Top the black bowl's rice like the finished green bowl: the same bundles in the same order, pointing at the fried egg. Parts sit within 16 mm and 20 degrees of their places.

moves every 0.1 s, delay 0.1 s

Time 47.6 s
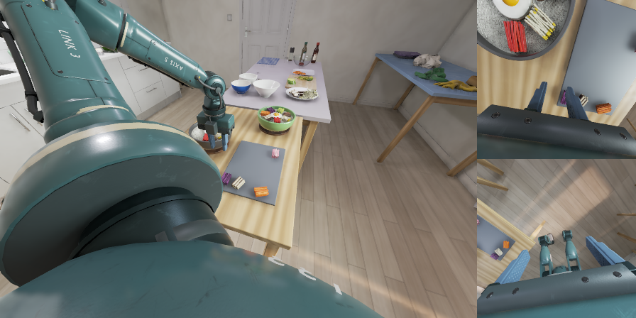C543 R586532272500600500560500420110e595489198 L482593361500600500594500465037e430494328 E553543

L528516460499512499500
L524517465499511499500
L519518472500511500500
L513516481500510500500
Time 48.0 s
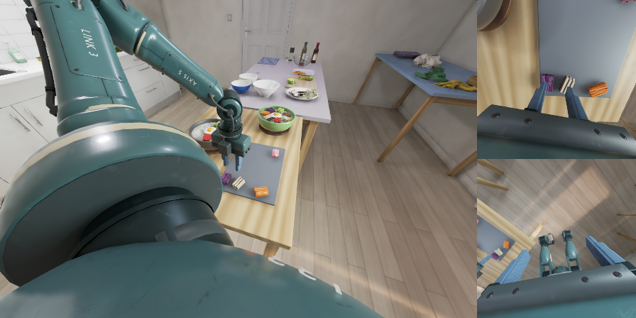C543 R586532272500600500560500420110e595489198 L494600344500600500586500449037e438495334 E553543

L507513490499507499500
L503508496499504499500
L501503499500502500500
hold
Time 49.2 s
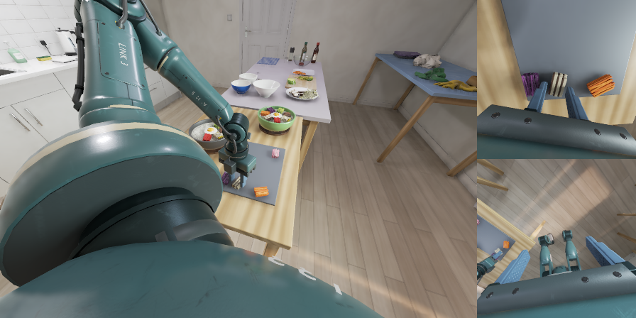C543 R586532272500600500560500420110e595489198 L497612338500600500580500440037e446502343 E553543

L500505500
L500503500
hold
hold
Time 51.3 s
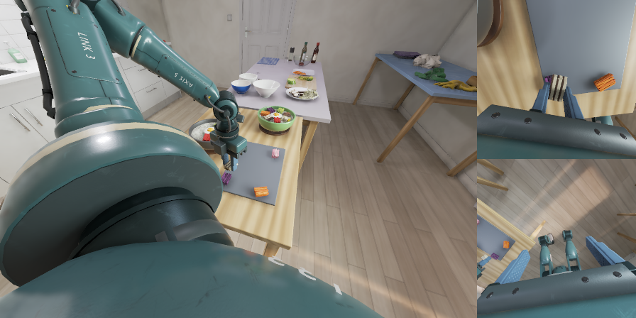C543 R586532272499600500560500420110e595489198 L489598348501600500575499434027e434496333 E553543

L468483542501508501500
L467486542501507500500
L467489543500507500500
L467492543500508501500
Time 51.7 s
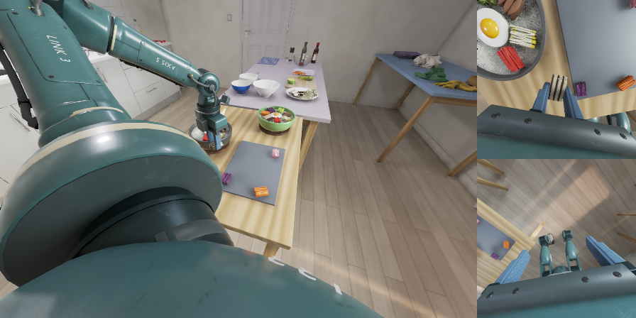C543 R586532272499600500560500420110e595489198 L475591367501600500568499427027e425496326 E553543

L467495543501508501500
L467498542501508501500
L471503538501508500500
L476508532501507500500
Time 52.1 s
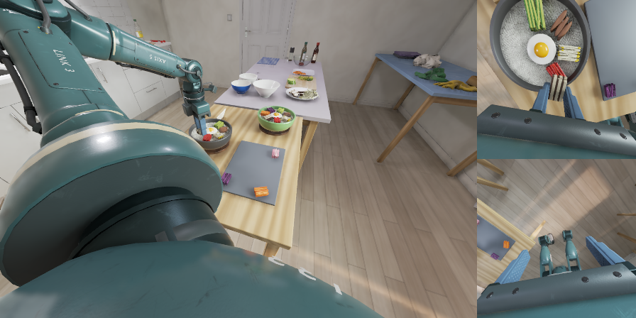C543 R586532272500600500560500420110e595489198 L460589385501600500559499419027e421503328 E553543

L484511522501506501500
L492511511500505501500
L497508504
L499503501501501500500
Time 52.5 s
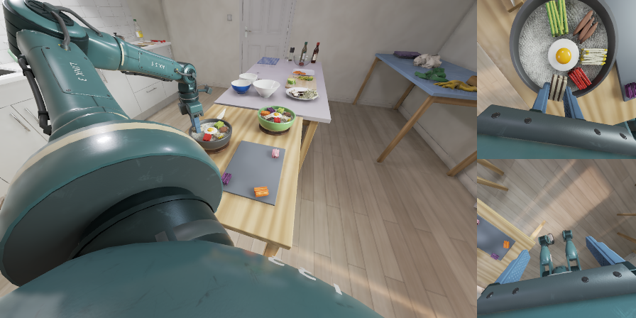C543 R586532272500600500560500420110e595489198 L454594393500600500551500414027e421510332 E553543

hold
hold
hold
L500501500
L501503500
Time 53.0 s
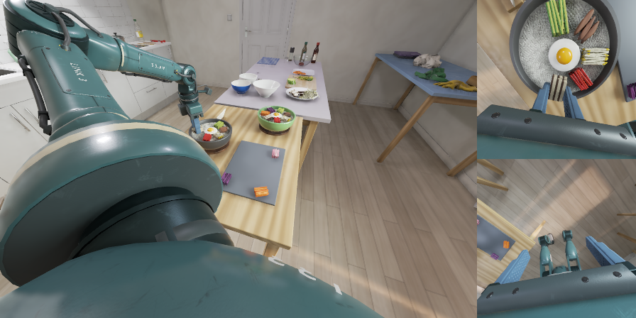C543 R586532272500600500560500420110e595489198 L454594393500600500551500414027e421510332 E553543

L501505500
L501505500
L500505500
L500505500
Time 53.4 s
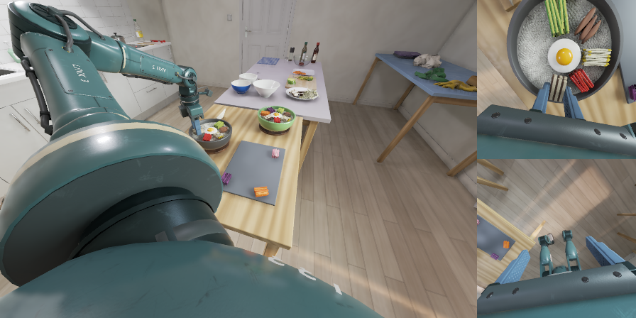C543 R586532272500600500560500420110e595489198 L454596393500600500551500414027e421510332 E553543

L500505500
L500504500
L500504500
L500505500
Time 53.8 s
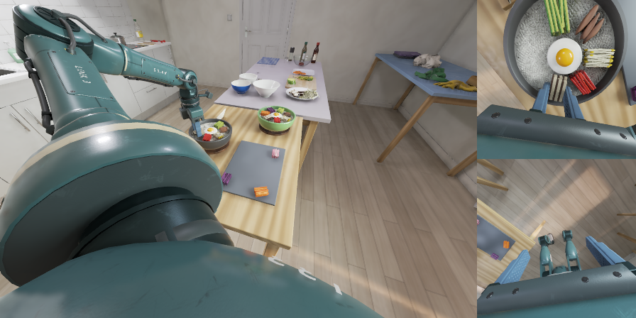C543 R586532272500600500560500420110e595489198 L454598393500600500551500414027e421511333 E553543

L500505500
L500504500
hold
hold
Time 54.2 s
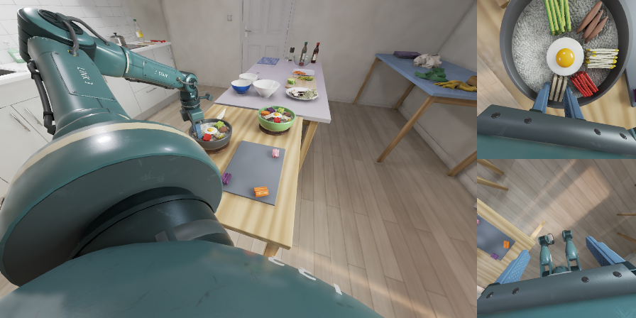C543 R586532272500600500560500420110e595489198 L454600393500600500551500414027e421512333 E553543

L500500500
hold
hold
L500500500500500500510
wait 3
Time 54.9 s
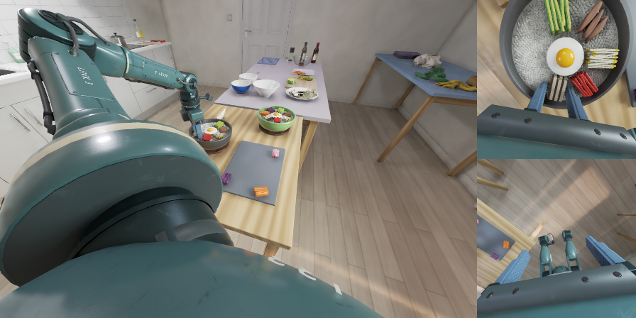C543 R586532272500600500560500420110e595489198 L454600393500600500551500414037e421512334 E553543

L500497500
L500491500
L505484495500501500500
L513479486499502500500
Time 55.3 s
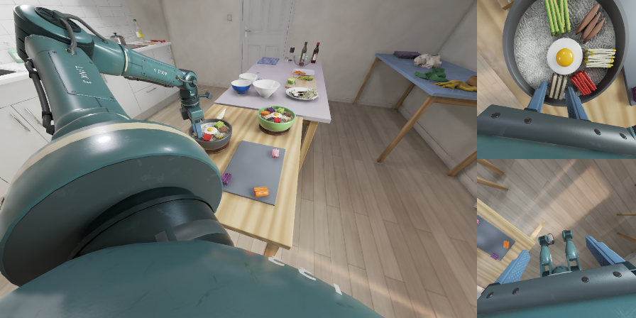C543 R586532272500600500560500420110e595489198 L454597393500600500551500414037e421511333 E553543

L524480475499504500500
L533487465500505500500
L538494460500506500500
L539499459500507500500
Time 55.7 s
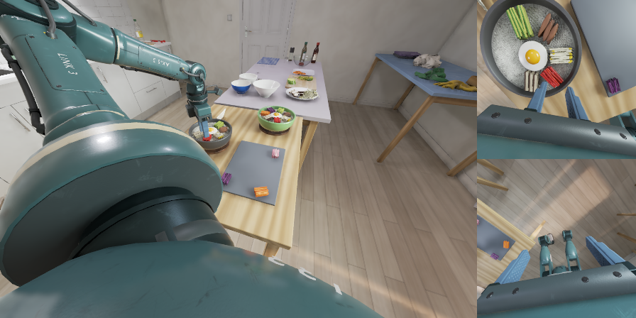C543 R586532272500600500560500420110e595489198 L466590381500600500545500411037e421505329 E553543

L539503459500506500500
L539504459500506500500e511496507
L538506460499506500500e513499511
L539508460499507500500
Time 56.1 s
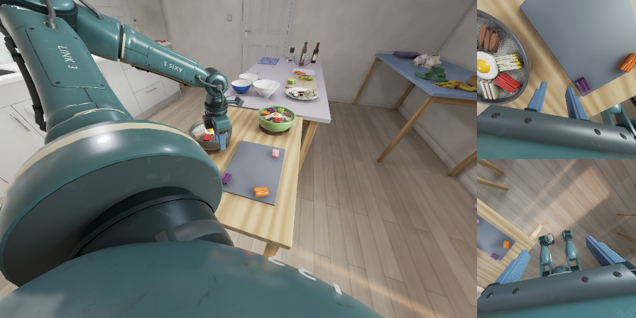C543 R586532272500600500560500420110e595489198 L484591363500600501536501407037e425501330 E553543

L539509460499507499500
L538510460499506499500
L537512461500506500500e533506522
L537515462500506500500e545496520
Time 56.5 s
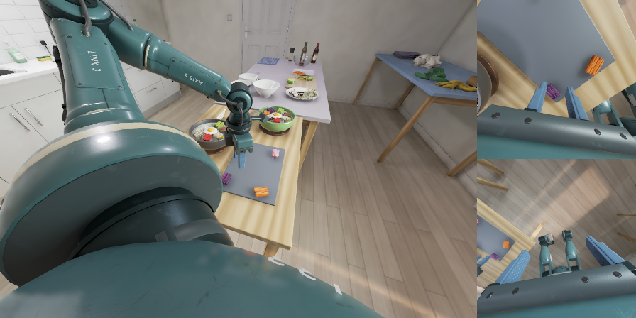C543 R586532272500600500560500420110e595489198 L501596345500600500527500404037e433505338 E553543

L534516466499506499500
L528516472499506499500
L520515481500506499500
L511512489500505499500
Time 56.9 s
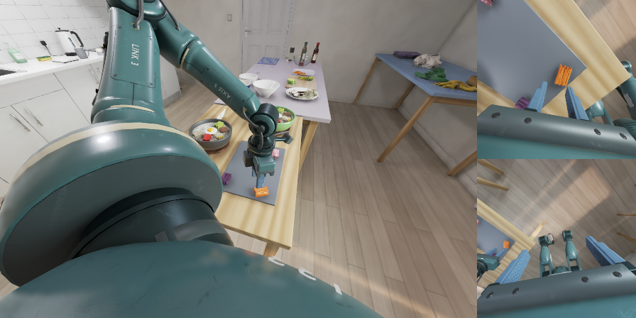C543 R586532272500600500560500420110e595489198 L514602331499600500518500402037e454502345 E553543

L505508496
hold
hold
hold
hold
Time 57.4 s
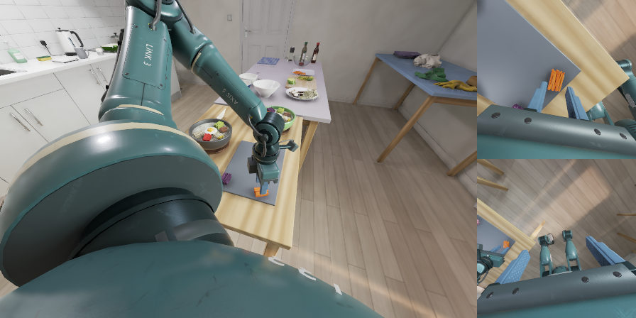C543 R586532272500600500560500420110e595489198 L516605329500600500514500401037e461502346 E553543

L500506501
L500511502500501500500
L500514502
L500515501
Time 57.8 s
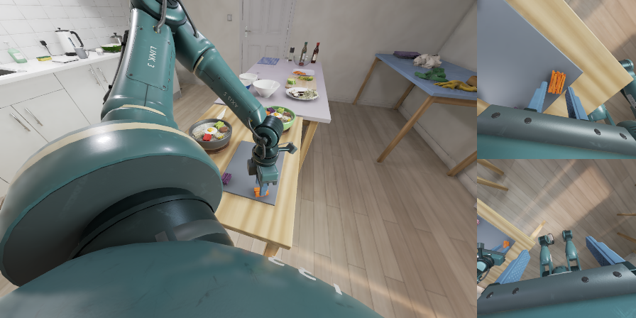C543 R586532272500600500560500420110e595489198 L516608330500600500514500401037e462503347 E553543

L500513500
L499509500
L500506500
L500503500
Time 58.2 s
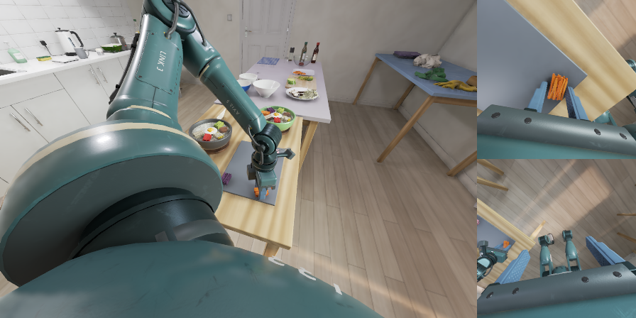C543 R586532272500600500560500420110e595489198 L516614330500600500514500401037e465505348 E553543

L500501500
hold
hold
L500500500500500500497
L500500500500500500496
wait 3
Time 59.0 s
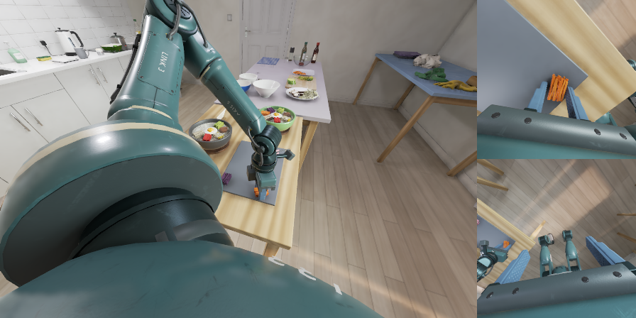C543 R586532272500600500560500420110e595489198 L516614330500600500514500401036e466506348 E553543

L500500500500500500497
hold
L500500500500500500497
hold
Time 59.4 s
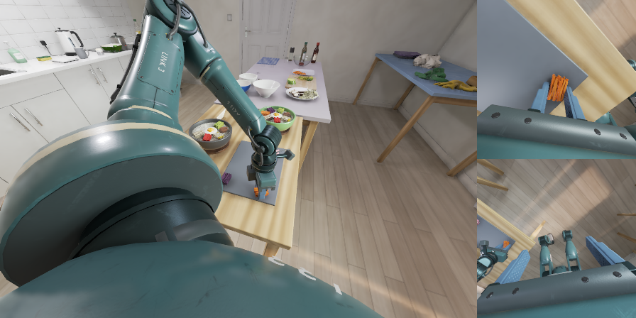C543 R586532272500600500560500420110e595489198 L516614330500600500514500401028e466506348 E553543

hold
L500497500
L500491500
L497482504500501500500
L490474512500503500500
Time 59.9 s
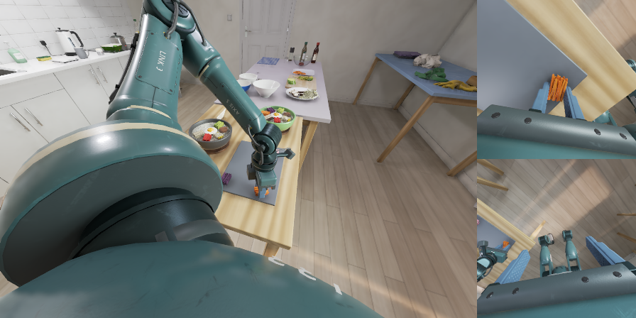C543 R586532272500600500560500420110e595489198 L516612330500600500514500401028e465505348 E553543

L482471523500504501500
L474473532500505501500
L468478538500507500500
L466482541500508500500e452511483
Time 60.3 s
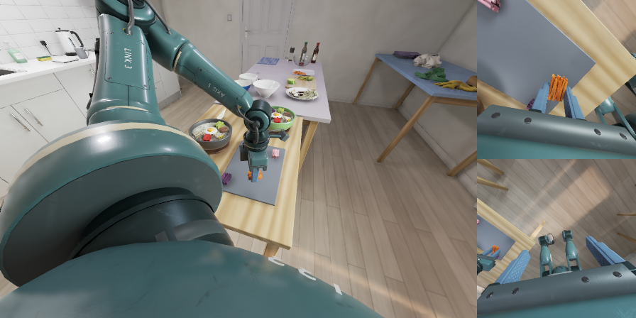C543 R586532272499600500560500420110e595489198 L507599341500600500507500400028e438508342 E553543

L465485542500507501500e466499481
L464487543501507501500e477494482
L464489545501507501500e483493484
L463491545501507501500
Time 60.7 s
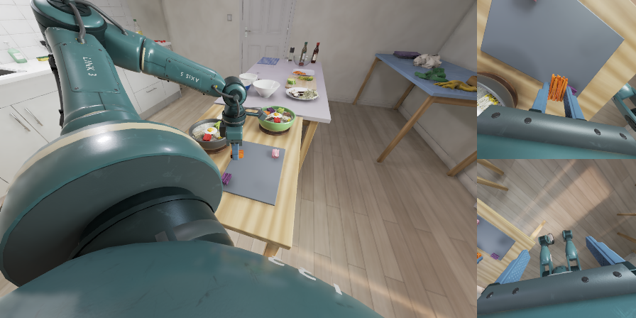C543 R586532272499600500560500420110e595489198 L494593357501600499496499400028e428507336 E553543

L463492545501507501500
L463493544501507501500
L464495544501507501500
L464497544501507500500
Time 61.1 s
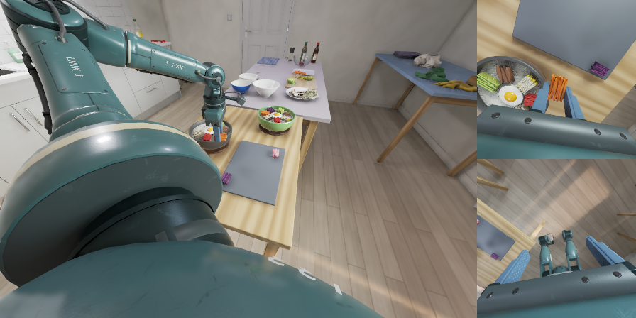C543 R586532272499600500560500420110e595489198 L477590376500600499486499401028e423507332 E553543

L464499544501507500500
L465501543501508501500
L468504538500508501500
L474508532500507501500
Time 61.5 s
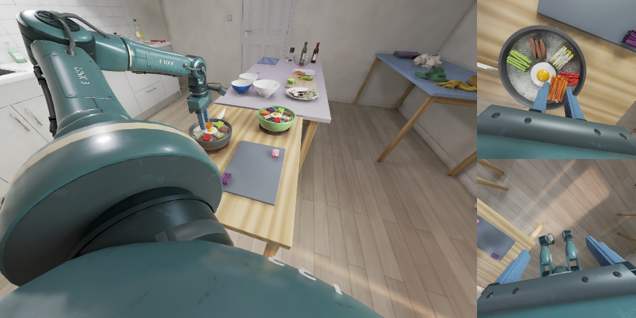C543 R586532272500600500560500420110e595489198 L462589396500600500474500403028e422514335 E553543

L482510523501506501500
L490511512501505500500
L496508505501503500500
hold
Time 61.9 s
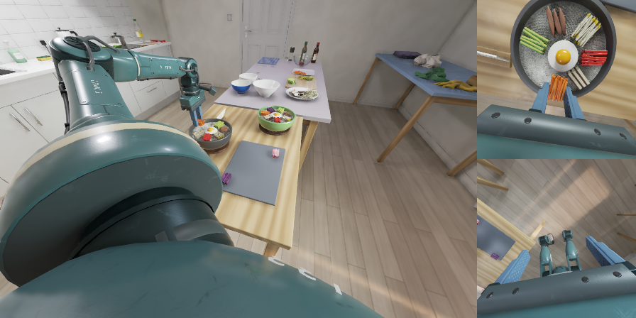C543 R586532272500600500560500420110e595489198 L453594406500600499465499406028e423522339 E553543

hold
hold
L500501500
L500503500
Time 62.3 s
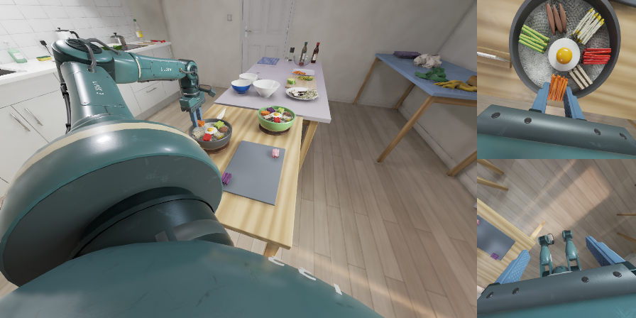C543 R586532272500600500560500420110e595489198 L453594406500600500465500406028e423522339 E553543

L501505500
L501505500
L500505500
L500505500
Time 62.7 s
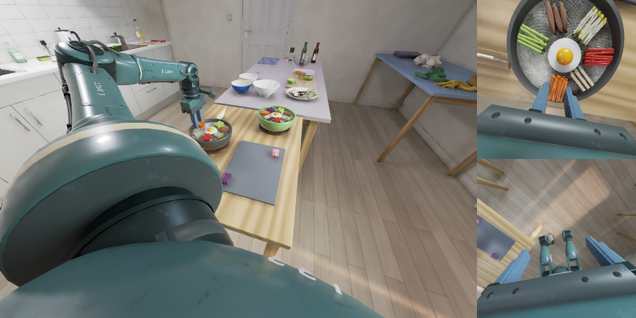C543 R586532272500600500560500420110e595489198 L453596406500600500465500406028e423522339 E553543

L500505500
L500505500
L500505500
L500505500
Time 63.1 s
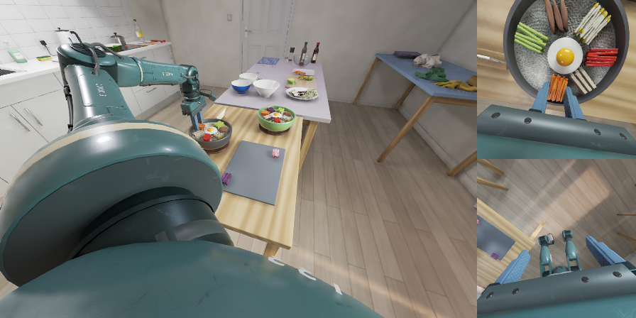C543 R586532272500600500560500420110e595489198 L453598406500600500465500406028e424523339 E553543

L500505500
L500504500
hold
L500501500
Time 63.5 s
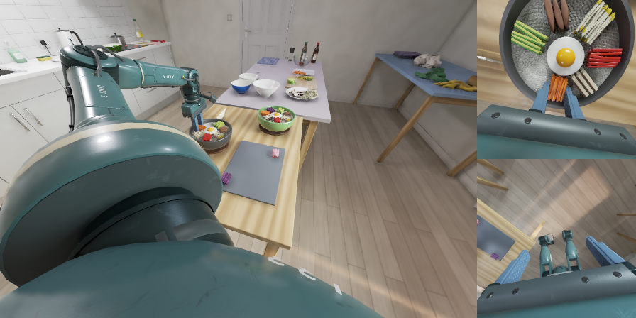C543 R586532272500600500560500420110e595489198 L453600406500600500465500406028e424524340 E553543

hold
hold
L500501500500500500509
hold
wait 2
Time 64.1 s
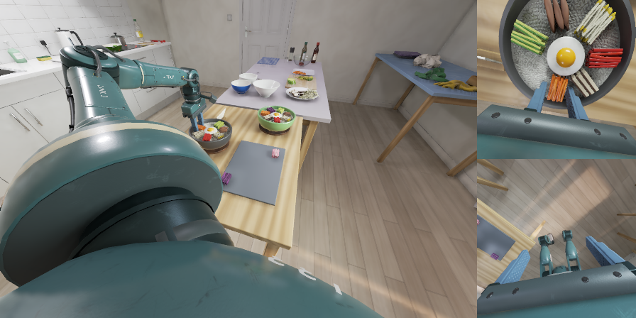C543 R586532272500600500560500420110e595489198 L453600406500600500465500406037e424524340 E553543

L500497500
L500491500
L503483495500497500500
L508477486500491500500
L514478474500483500500
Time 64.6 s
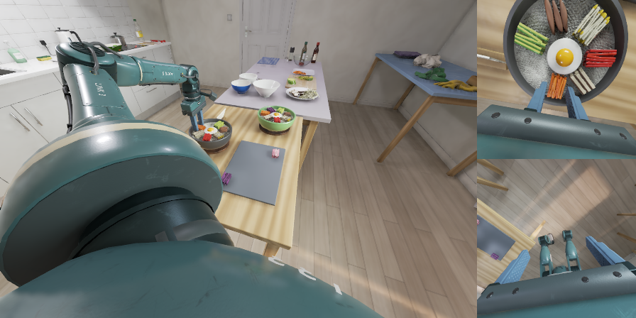C543 R586532272500600500560500420110e595489198 L454596405500600500466500406037e423522339 E553543

L521484462500476500500
L524492455499472500500
L525498453499471500500
L525502453499471499500
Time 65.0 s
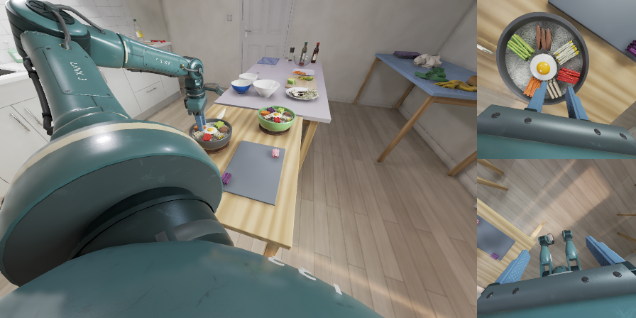C543 R586532272500600500560500420110e595489198 L462589390499600500499500400037e422508332 E553543

L525506453499470499500
L525508453499470500500
L526511454499470500500
L525514455499471499500e519482500
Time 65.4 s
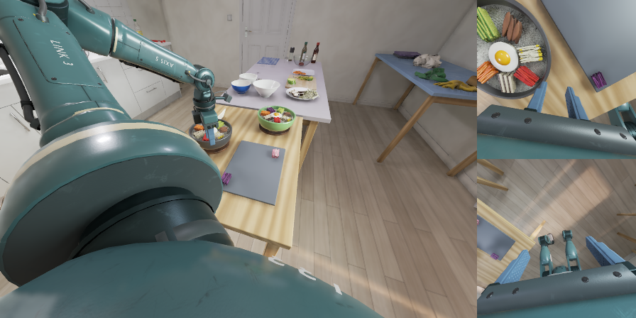C543 R586532272500600500560500420110e595489198 L473591369499600500543501410037e425497326 E553543

L524517457499471499500e523484504
L520520463499470500500
L516522472499470499500
L510519482500473499500
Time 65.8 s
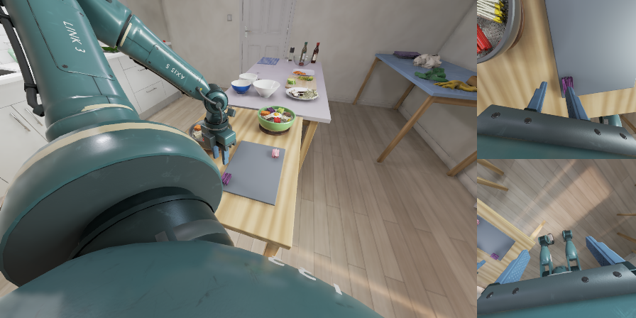C543 R586532272500600500560500420110e595489198 L483599351499600500578501437037e435491328 E553543

L505514491500480500500
L502509497500487500500
hold
hold
